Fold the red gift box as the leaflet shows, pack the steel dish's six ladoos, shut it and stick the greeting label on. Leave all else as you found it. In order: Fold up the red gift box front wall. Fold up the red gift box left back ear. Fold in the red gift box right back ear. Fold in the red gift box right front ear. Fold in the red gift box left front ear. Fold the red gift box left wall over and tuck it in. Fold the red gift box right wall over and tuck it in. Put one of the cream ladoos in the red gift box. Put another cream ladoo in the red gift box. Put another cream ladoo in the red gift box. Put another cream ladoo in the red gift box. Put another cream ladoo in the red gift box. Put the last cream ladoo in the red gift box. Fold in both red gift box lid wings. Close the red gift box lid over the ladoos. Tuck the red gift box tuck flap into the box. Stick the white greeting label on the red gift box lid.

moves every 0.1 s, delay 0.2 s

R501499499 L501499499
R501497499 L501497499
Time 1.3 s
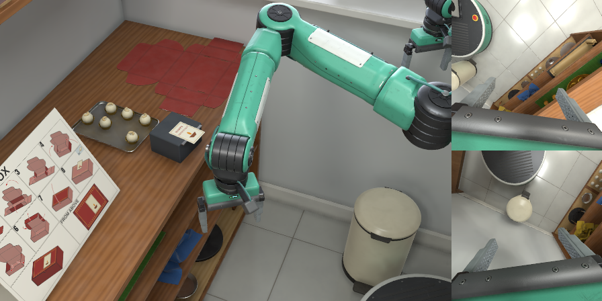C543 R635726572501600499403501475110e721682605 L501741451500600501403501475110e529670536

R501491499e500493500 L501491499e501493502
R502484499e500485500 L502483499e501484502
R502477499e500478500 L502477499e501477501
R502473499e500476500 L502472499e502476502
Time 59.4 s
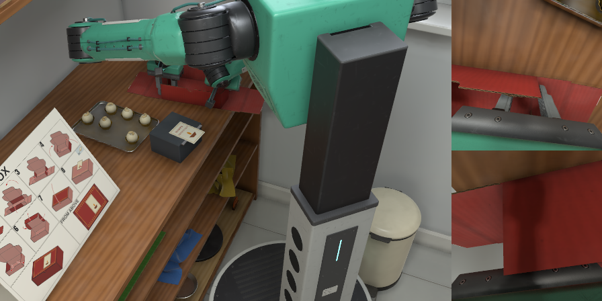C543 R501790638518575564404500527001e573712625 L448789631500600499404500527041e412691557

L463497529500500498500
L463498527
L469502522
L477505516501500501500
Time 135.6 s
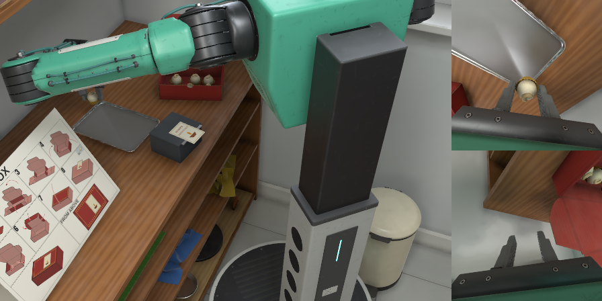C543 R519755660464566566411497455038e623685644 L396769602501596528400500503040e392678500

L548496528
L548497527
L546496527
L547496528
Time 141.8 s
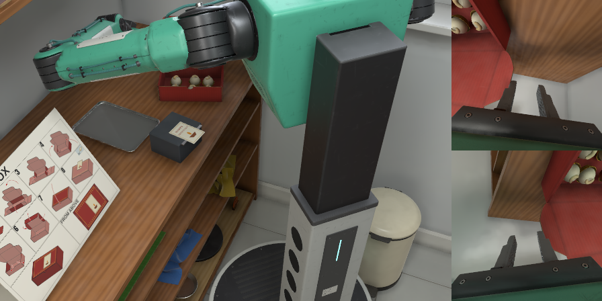C543 R511756650480568571403498474038e607692643 L427754656526568569406502533037e399691530

R488502492500508499500 L516502491500493501500
R484501494 L518502493
R484500498500495501500e488498500 L518501496500505499500
R486500502500486502500e502490505 L517501500500513499500
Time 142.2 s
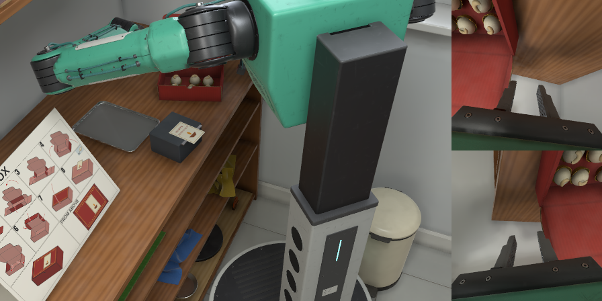C543 R506757646489568573401499486038e597697640 L433754652517568572403501522037e398691526

R492500505501482501500 L511501504500518500500
R497500505502481500500 L507501504501519500500
R500500504502481499500 L504499504502519500500
R499499503502481499500e518485507 L504499503502519501500
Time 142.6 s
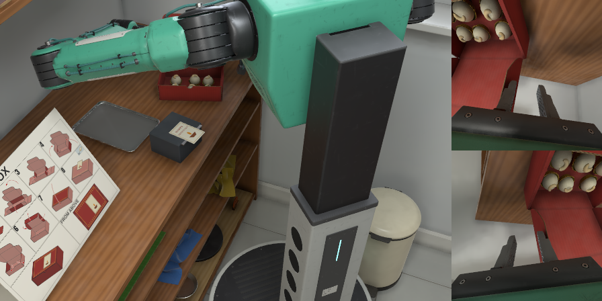C543 R501757647472567569407498464038e599693642 L438755653533567566410502543038e398689530

R499499503502481500500 L504499503502520501500
R499499503501481500500 L504499503502520500500
R499499503500481499500e516483505 L505499502501519501500
R499499503499481498500 L505498502500519502500
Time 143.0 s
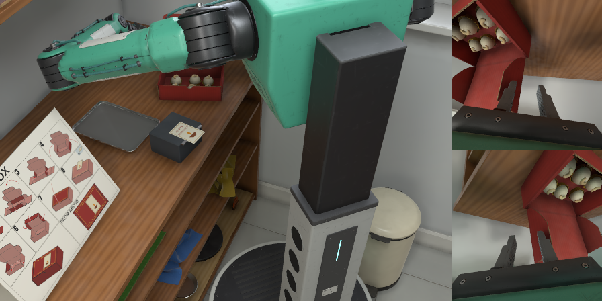C543 R500757649456565562418500442038e605689644 L438755654549566557423500564038e400693532

R498499502499481498500 L504498502499519502500
R498499502499482498500e508480505 L504499502498519502500
R498499502498481498500 L504498502498518502500
R498499501498481498500e501476505 L505498501499518502500
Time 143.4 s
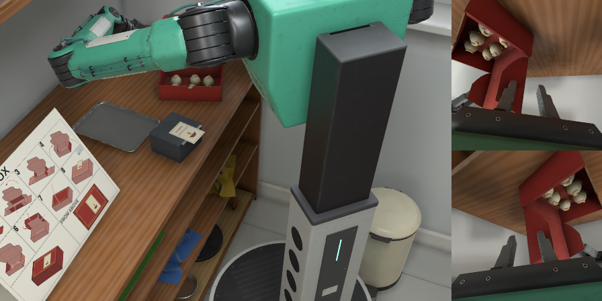C543 R499757650443567546438501422038e611682646 L440756655561567541445499583038e404696540

R498499501499481498500 L505498501500519503500
R497499500499482498500e490472505 L506499500499519503500
R496499500499482498500 L506499500499518503500
R495500499499481498500 L506499500500518503500
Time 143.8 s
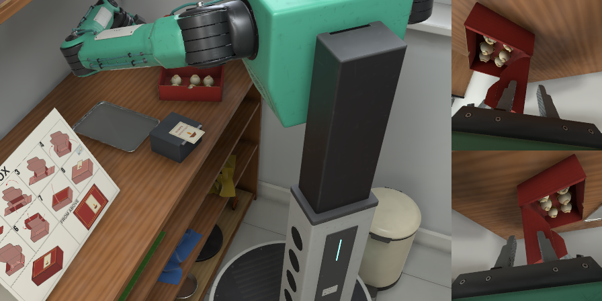C543 R498757651434570526465501406038e612669649 L442755656568570520473499596038e411695554

R496500500500481497500 L505498499500519502500
R496499500500483497500 L506499499499517502500
R492498500500489498500 L510499499499511502500
R488499499 L514499498e506497509
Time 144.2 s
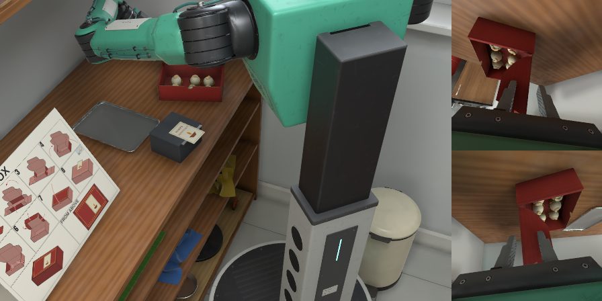C543 R496758651432573509488501401038e605658650 L443755656569572503497499600038e417693562

R486499499 L516499498
R487499499 L514499498
R492499499 L510499499
hold
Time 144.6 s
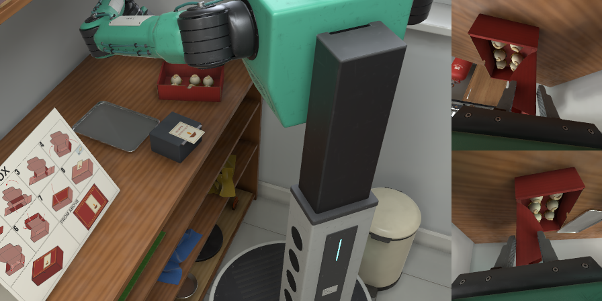C543 R490757652432573504495501400038e596652649 L449755656568573498503500600038e419692566

hold
hold
hold
hold
L501499498
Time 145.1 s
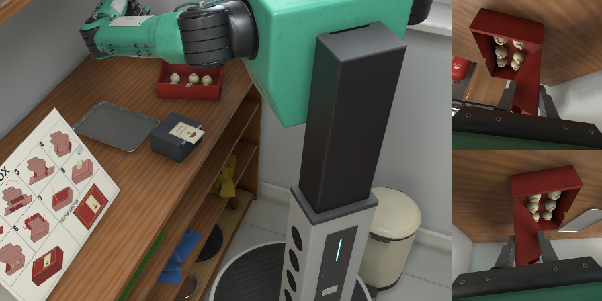C543 R489757652432573504495501400038e594652649 L450755656568573498503500600038e419693566

L500499497
hold
hold
hold
R501500499503500500495 L502499499504500500495
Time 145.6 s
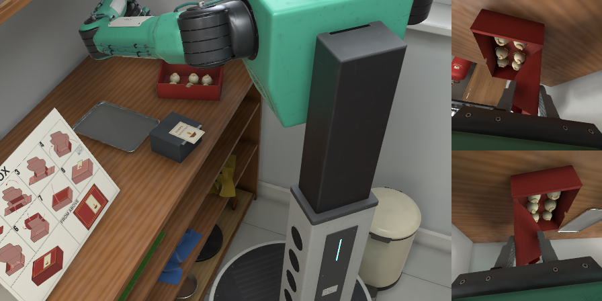C543 R489757652432573504495501400038e594652649 L450755656568573498503500600038e419693566

R501500498507500500500 L502499498508500500500
R501500497509500500495 L501500497510500500495
R501499498509500500500 L501500497509500499500
R500499498506500500495 L501499498506500499495
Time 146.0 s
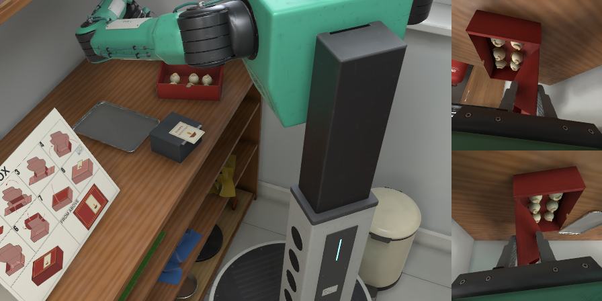C543 R489758651432573509495507400028e595654649 L450756656568573503503493600028e417693563

L501499499
R501500499500500500495 L502499499500500500495
L502499499
R501499499500500500495 L502499499500500500495
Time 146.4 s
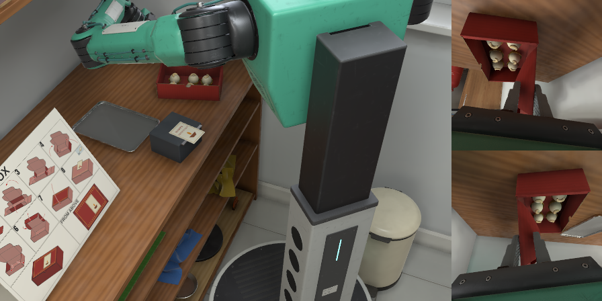C543 R489758651432572514495514401019e597657649 L450756655569572508503485599018e415695559

R501499499
R501499499500500500495 L501499499500499500496
hold
R501499499500500500497 L501499499500500501497
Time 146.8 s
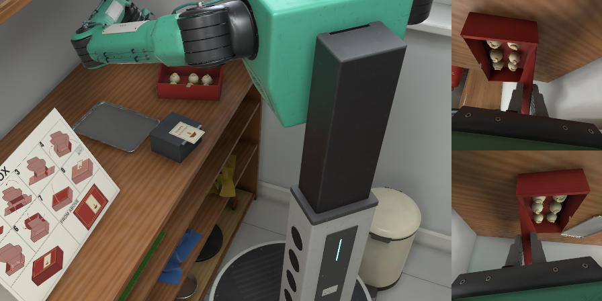C543 R489758651433573514495514401009e597657649 L450756655569572508503486599010e415695559

hold
R501500499500500500497 L501499500500500500497
hold
hold
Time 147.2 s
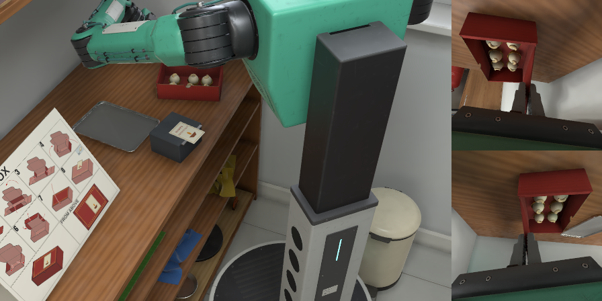C543 R489758651433573514495514401004e597657649 L450756655568573508504486599006e415695559

R501501494507501500504 L501501495507498499504
R501502490514501500500e502521499 L501502491514497499500
R500504486519501499500e499527498 L501504487519497499500
R500506484521500499500e494527497 L501505485521498499500
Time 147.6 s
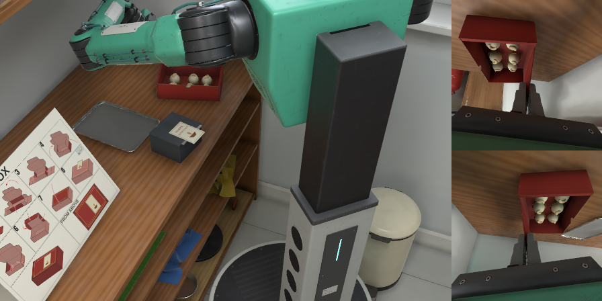C543 R489758650433572519495521402003e598658649 L450756654569572512505479598005e414695557

R500507484523500499500 L501507485523498498500e488516460
R500509485523501499500 L501508487523499498500
R499510486524501499500 L502510487524499498500
R500512487525500500500e489543489 L502511488525499498500
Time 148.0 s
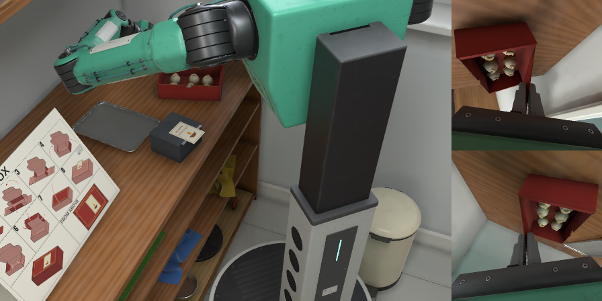C543 R489760644434563540496551414004e596669648 L449758648569563535504449586005e407701540

R500514487527500500500e491550485 L503513488526499498500
R500514488526501500500e493552482 L503513489525500498500
R500509492516501500500e496534487 L503508493516500498500
L503503498506499498500
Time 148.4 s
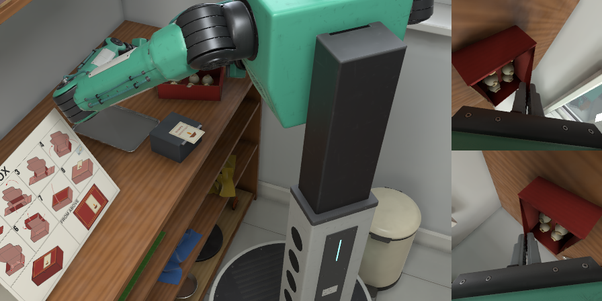C543 R488766638435542563498582443004e590690642 L449764642570543557503418557005e410714521

R500500500501500501504
hold
hold
hold
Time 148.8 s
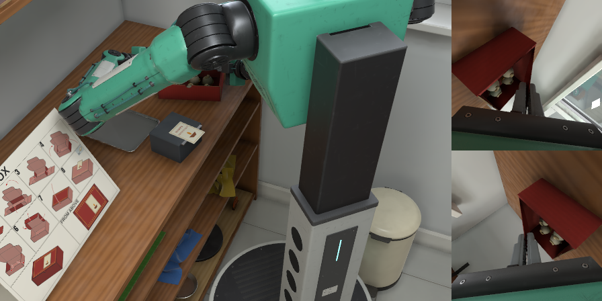C543 R488767638435539565498585447004e590693641 L449765642570539560503415552005e411716519

hold
R500500500500500501490 L503499500499499499525
hold
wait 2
L495495495
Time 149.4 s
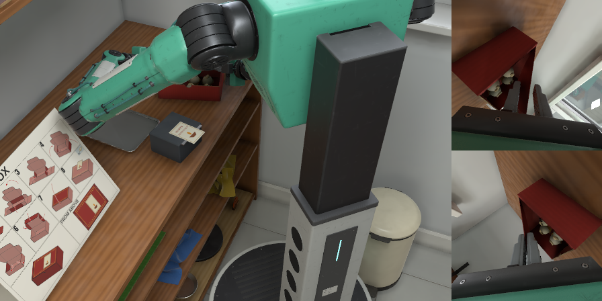C543 R488767638435539566498585448003e590693641 L449765642570539560502415553030e411716519

L483490487
L476486483498498498500
L478485485494494496500
R501499500 L484484491490489493500e486482489
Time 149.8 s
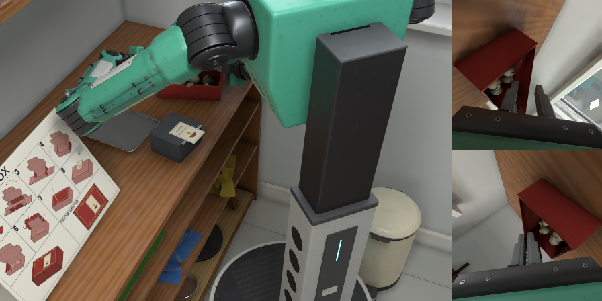C543 R488767638435539566498585447003e590693641 L446764640570539560501415553030e410715517

L490484497486485490500
L494485500484483489500
L495485500483483489500
L494485500483483489500
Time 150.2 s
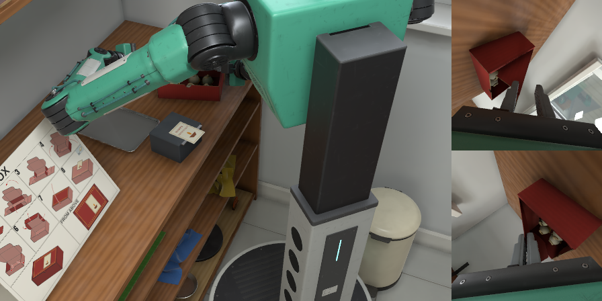C543 R488767638435539566498585447003e590693641 L438757636564541565481427565030e403706510

L494485499483483489500
L499487498483483489500
L509489497483482489500e488471505
L519492495484483489500e489471508
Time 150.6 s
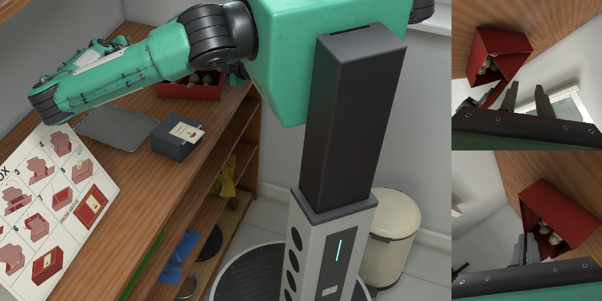C543 R488767638435539565498585447003e590693641 L435752636555547569457446572030e399698509

L526495494486486491500e491474511
L530498493487487492500e494479514
L530498493488488492500e496482515
L531498493488488491500e499493512
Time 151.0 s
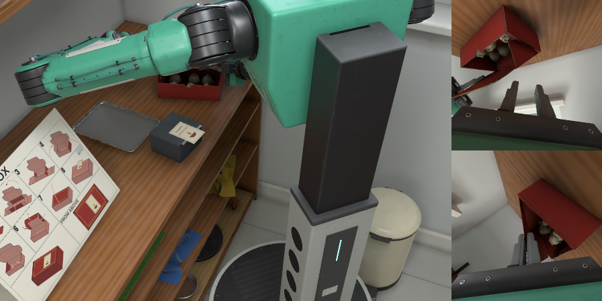C543 R488767638435539565498585447003e590693641 L442749634547555569433471569030e394686511

L531498493488488492500e504511506
L535498492486486491500e508525502
L539498490484484490500e510528506
L542498490484482489500e511526512
